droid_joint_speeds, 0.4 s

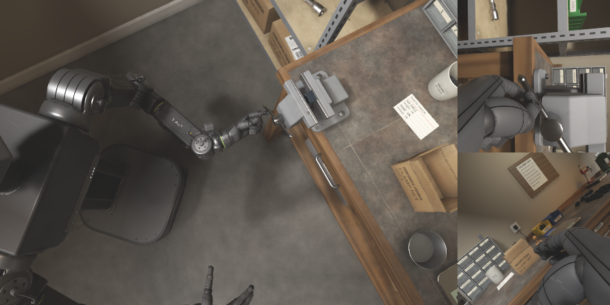R joints 21 28 -12 120 64 -42 65, 529 -82 182, 13 99 -8, 99 -12 10, 81, tips 13 -10 103, 18 89 104, 3 90 105, -11 90 102, -24 88 86. L joints -4 26 -18 112 -67 -64 -147, 509 340 32, 88 14 45, -10 -88 47, 0, tips 28 -66 80, 15 -87 104, 4 -33 54, -8 -32 50, -19 -32 46. Torso joints 655. Camera 478 67 936, -5 17 -98, 95 30 0

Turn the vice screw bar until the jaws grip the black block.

[0.00, 0.00, 0.00, 0.00, 0.00, 0.00, 0.00, 0.00, 0.000, 0.000, 0.000, 0.000, 0.000, 0.000, 0.000, 0.000, 0.000, 0.000, 0.000, 0.000, 0.000, 0.000, 0.000, 0.34, -0.06, -0.02, 0.28, 0.34, -0.18, -0.62, 1.00, 0.000, 0.000, 0.000, 0.011, -0.009, -0.004, 0.000, 0.000, 0.000, 0.000, 0.000, 0.000, 0.000, 0.000, 0.000, 0.000]
